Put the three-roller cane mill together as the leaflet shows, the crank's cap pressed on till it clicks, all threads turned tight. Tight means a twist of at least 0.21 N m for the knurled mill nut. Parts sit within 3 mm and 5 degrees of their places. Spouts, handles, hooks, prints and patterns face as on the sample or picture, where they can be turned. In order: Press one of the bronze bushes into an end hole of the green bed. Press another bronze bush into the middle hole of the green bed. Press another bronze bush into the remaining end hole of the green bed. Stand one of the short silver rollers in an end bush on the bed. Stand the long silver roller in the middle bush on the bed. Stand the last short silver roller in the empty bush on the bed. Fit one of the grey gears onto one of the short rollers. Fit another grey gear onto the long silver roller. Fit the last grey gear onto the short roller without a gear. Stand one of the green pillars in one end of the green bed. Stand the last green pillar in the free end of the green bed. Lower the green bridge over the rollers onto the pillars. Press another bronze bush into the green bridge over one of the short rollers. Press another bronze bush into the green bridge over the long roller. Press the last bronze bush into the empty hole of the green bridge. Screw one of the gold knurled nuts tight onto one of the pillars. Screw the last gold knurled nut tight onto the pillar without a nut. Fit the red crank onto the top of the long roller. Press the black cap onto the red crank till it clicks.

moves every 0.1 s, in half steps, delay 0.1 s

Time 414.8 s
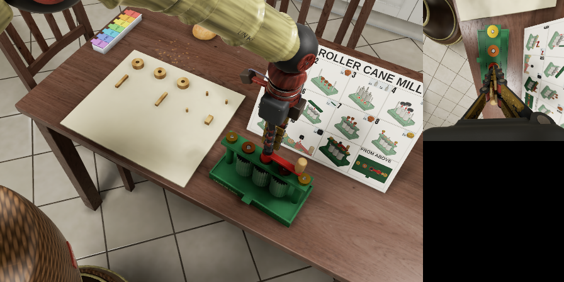C555 R535675373500600499556501583000e458544335

R499500498
R499504498
R499508498
hold
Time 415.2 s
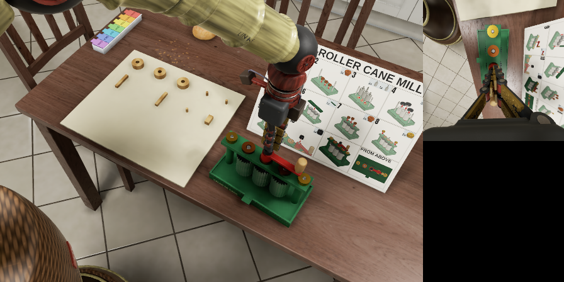C555 R535676373500600499556501583000e458545335

R499500498
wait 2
R499504498
R499510498
R499518498
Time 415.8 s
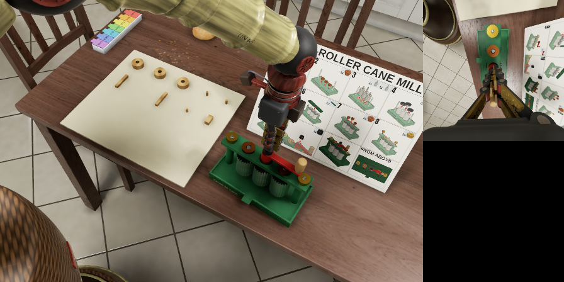C555 R535676373500600499556501583000e458545335

R497526497
R497528497
R497530497
hold
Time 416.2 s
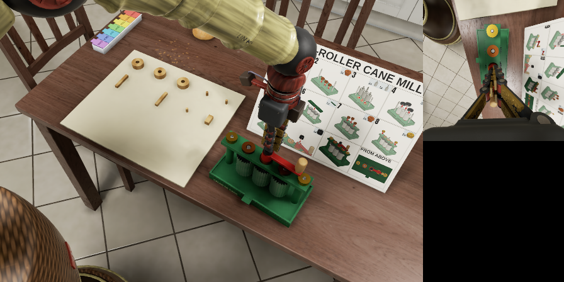C555 R535677373500600499556500583000e459546336

hold
R497526495
R497520495
R497514495
